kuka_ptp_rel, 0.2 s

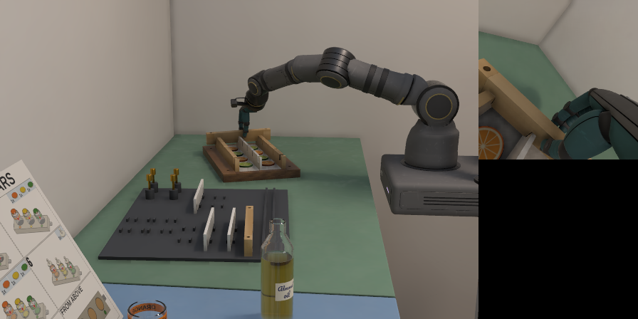R joints -2 67 -57 66 34 32 34, 580 -353 909, 9 -9 -99, 32 -94 11, 11, tips 13 27 104, 18 50 105, 4 51 105. Torso joints 551. Base. Camera 368 1724 1370, 11 -96 -25, -99 -11 -1

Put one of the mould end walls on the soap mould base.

PTP_REL {A1 3.30, A2 0.73, A3 1.78, A4 -4.49, A5 0.32, A6 4.27, A7 -0.90}
GRIP(0.0)
